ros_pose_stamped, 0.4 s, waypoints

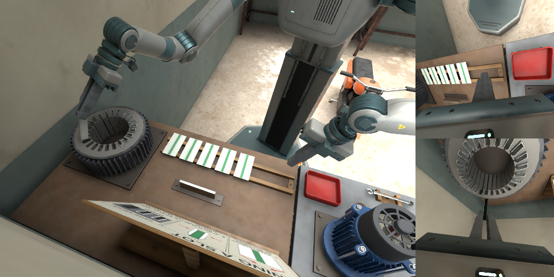R 835 -324 221, 72 -7 -69, 10 99 0, 11. L 453 214 106, 11 -30 -95, -32 89 -32, 0. Base. Camera 919 258 670, -48 -42 -77, -68 73 2
right_pose: {position: {x: 0.8351, y: -0.3244, z: 0.2207}, orientation: {x: 0.047, y: 0.919, z: -0.020, w: 0.392}}
right_gripper: {position: 0.0109}
left_pose: {position: {x: 0.4530, y: 0.2139, z: 0.1059}, orientation: {x: -0.171, y: 0.972, z: -0.160, w: 0.030}}
left_gripper: {position: 0.0000}
base: {forward: 0.0000, left: 0.0000, turn_left: 0.000}

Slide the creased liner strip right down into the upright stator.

right_pose: {position: {x: 0.8362, y: -0.3260, z: 0.2131}, orientation: {x: 0.054, y: 0.919, z: -0.020, w: 0.391}}
right_gripper: {position: 0.0104}
left_pose: {position: {x: 0.4529, y: 0.2137, z: 0.1060}, orientation: {x: -0.171, y: 0.972, z: -0.160, w: 0.030}}
